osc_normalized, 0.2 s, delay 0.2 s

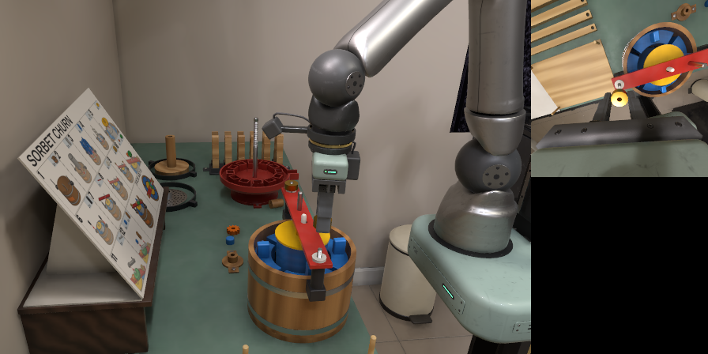R 406 136 281, 0 0 -100, -23 -97 1, 29. Base. Camera 596 734 632, -14 -90 -41, -99 14 3

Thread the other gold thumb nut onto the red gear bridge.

[0.000, -0.001, -0.124, 0.000, 0.000, 0.000, 1.00, 0.000, 0.000, 0.000]
